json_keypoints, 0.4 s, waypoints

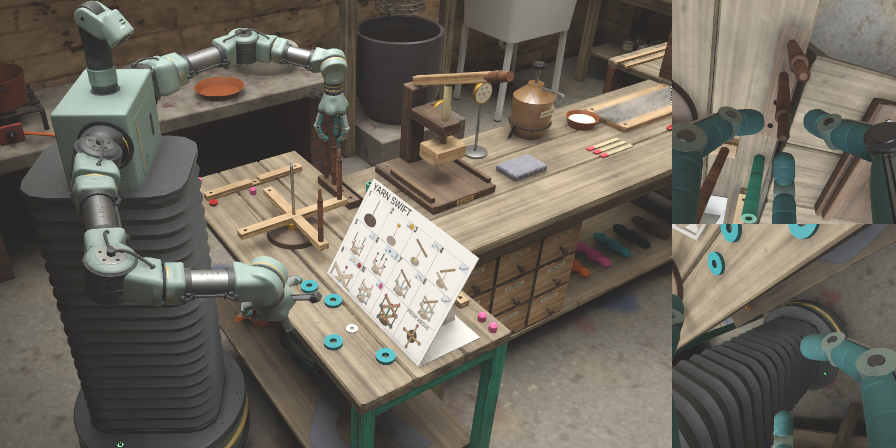R 441 -390 938, 5 56 -83, -50 -70 -51, 102, tips 0 -85 146, 20 12 147, -60 34 147. L 573 415 965, 0 0 -100, 25 97 0, 35, tips 0 26 147, 22 -13 146, -22 -13 147. Base. Camera 554 -1548 1959, 1 83 -56, 100 -2 -1
{"right": {"points": [434.6, -457.2, 1036.9, 471.0, -347.1, 968.3, 410.1, -433.1, 906.7], "thumb": [0.0, -85.2, 145.8], "index": [19.9, 11.6, 146.6], "middle": [-59.9, 34.1, 147.0]}, "left": {"points": [573.5, 414.8, 1084.8, 580.3, 441.6, 964.8, 566.5, 388.1, 964.8], "thumb": [0.0, 25.5, 146.6], "index": [22.1, -12.9, 146.2], "middle": [-22.4, -12.7, 146.7]}, "base": [0.0, 0.0, 0.000]}

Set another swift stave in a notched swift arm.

{"right": {"points": [434.7, -457.2, 1036.8, 471.0, -347.2, 968.3, 410.2, -433.1, 906.7], "thumb": [0.0, -84.9, 146.1], "index": [19.9, 12.0, 146.8], "middle": [-59.9, 34.2, 146.9]}, "left": {"points": [573.7, 413.4, 1022.6, 580.6, 440.3, 902.6, 566.3, 386.6, 902.6], "thumb": [0.0, 25.6, 146.1], "index": [22.2, -12.9, 146.1], "middle": [-22.9, -13.0, 146.3]}}
